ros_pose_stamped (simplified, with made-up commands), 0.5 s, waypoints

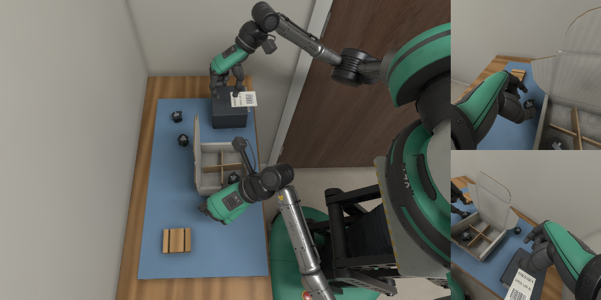R 460 -302 172, -5 25 -97, 97 26 1, 21, tips 15 22 124, 16 72 125, 7 43 74, -10 40 66, -21 39 59. L 481 -24 78, 29 -32 -90, -74 -68 0, 24, tips 15 -20 124, 15 -74 126, 6 -43 74, -10 -41 66, -21 -39 60. Base. Camera 437 240 799, 2 -50 -87, -100 -6 1
right_pose: {position: {x: 0.4598, y: -0.3021, z: 0.1721}, orientation: {x: -0.604, y: -0.786, z: -0.084, w: 0.099}}
right_gripper: {position: 0.0208}
right_thumb: {thumb_x: 0.0152, thumb_y: 0.0219, thumb_z: 0.1240}
right_index: {index_x: 0.0155, index_y: 0.0720, index_z: 0.1253}
right_middle: {middle_x: 0.0066, middle_y: 0.0435, middle_z: 0.0738}
right_ring: {ring_x: -0.0095, ring_y: 0.0404, ring_z: 0.0660}
right_little: {little_x: -0.0213, little_y: 0.0390, little_z: 0.0592}
left_pose: {position: {x: 0.4810, y: -0.0243, z: 0.0776}, orientation: {x: 0.893, y: -0.391, z: 0.204, w: 0.090}}
left_gripper: {position: 0.0243}
left_thumb: {thumb_x: 0.0149, thumb_y: -0.0196, thumb_z: 0.1244}
left_index: {index_x: 0.0152, index_y: -0.0745, index_z: 0.1258}
left_middle: {middle_x: 0.0060, middle_y: -0.0434, middle_z: 0.0741}
left_ring: {ring_x: -0.0100, ring_y: -0.0406, ring_z: 0.0661}
left_little: {little_x: -0.0209, little_y: -0.0387, little_z: 0.0597}
base: {forward: 0.0000, left: 0.0000, turn_left: 0.000}

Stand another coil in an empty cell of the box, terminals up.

right_pose: {position: {x: 0.4599, y: -0.3018, z: 0.1720}, orientation: {x: -0.604, y: -0.786, z: -0.084, w: 0.099}}
right_gripper: {position: 0.0213}
right_thumb: {thumb_x: 0.0153, thumb_y: 0.0215, thumb_z: 0.1243}
right_index: {index_x: 0.0156, index_y: 0.0723, index_z: 0.1256}
right_middle: {middle_x: 0.0066, middle_y: 0.0435, middle_z: 0.0740}
right_ring: {ring_x: -0.0096, ring_y: 0.0405, ring_z: 0.0657}
right_little: {little_x: -0.0208, little_y: 0.0392, little_z: 0.0586}
left_pose: {position: {x: 0.4807, y: -0.0212, z: 0.0331}, orientation: {x: 0.894, y: -0.392, z: 0.199, w: 0.088}}
left_gripper: {position: 0.0240}
left_thumb: {thumb_x: 0.0148, thumb_y: -0.0199, thumb_z: 0.1244}
left_index: {index_x: 0.0150, index_y: -0.0741, index_z: 0.1258}
left_middle: {middle_x: 0.0061, middle_y: -0.0432, middle_z: 0.0744}
left_ring: {ring_x: -0.0100, ring_y: -0.0408, ring_z: 0.0656}
left_little: {little_x: -0.0214, little_y: -0.0389, little_z: 0.0594}
base: {forward: 0.0000, left: -0.0001, turn_left: 0.000}
